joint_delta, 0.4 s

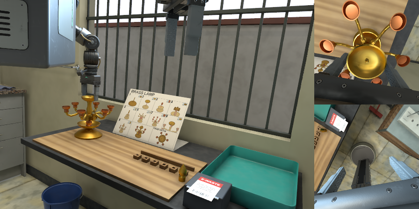R joints 122 27 -92 140 -75 28 -154, 351 -164 466, 0 0 -100, 0 -100 0, 110. L joints 69 112 -100 105 -59 0 125, 155 679 229, 0 0 -100, -68 73 0, 89. Torso joints 931. Camera 215 -570 437, 24 95 -18, 97 -23 8

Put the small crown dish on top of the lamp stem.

R500499500500500500501500 L498496500499498497503511
